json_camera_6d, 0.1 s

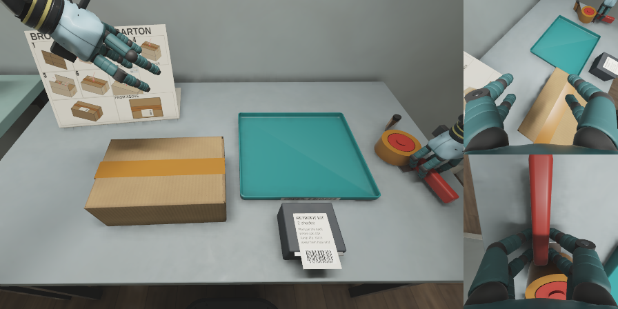R 555 40 627, 0 62 78, -98 14 -11, 17, tips 19 -17 131, 19 17 131, -19 17 131, -19 -17 131. L -180 -171 420, 55 20 81, 56 64 -53, 81, tips 19 48 131, 19 -49 131, -19 -50 131, -19 50 131. Base. Head 0 52. Camera 550, 0 -62 -79
{"right": {"position": [0.555, 0.040, 0.627], "rotation": [0.174, 0.772, -0.611, -0.985, 0.138, -0.106], "gripper": 0.017, "thumb": [0.019, -0.017, 0.131], "index": [0.019, 0.017, 0.131], "middle": [-0.019, 0.017, 0.131], "ring": [-0.019, -0.017, 0.131]}, "left": {"position": [-0.180, -0.171, 0.420], "rotation": [0.622, -0.745, -0.240, 0.557, 0.637, -0.533], "gripper": 0.081, "thumb": [0.019, 0.048, 0.131], "index": [0.019, -0.049, 0.131], "middle": [-0.019, -0.050, 0.131], "ring": [-0.019, 0.050, 0.131]}, "base": [0.000, 0.000, 0.000], "head": [-0.002, 0.902]}

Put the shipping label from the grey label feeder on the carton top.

{"right": {"position": [0.555, 0.022, 0.605], "rotation": [0.174, 0.776, -0.606, -0.985, 0.139, -0.106], "gripper": 0.020, "thumb": [0.019, -0.018, 0.131], "index": [0.019, 0.017, 0.130], "middle": [-0.019, 0.017, 0.130], "ring": [-0.019, -0.018, 0.131]}, "left": {"position": [-0.154, -0.152, 0.438], "rotation": [0.499, -0.867, 0.014, 0.742, 0.419, -0.523], "gripper": 0.058, "thumb": [0.019, 0.036, 0.131], "index": [0.019, -0.036, 0.131], "middle": [-0.019, -0.038, 0.131], "ring": [-0.019, 0.037, 0.131]}, "base": [0.000, 0.000, 0.000], "head": [-0.002, 0.902]}
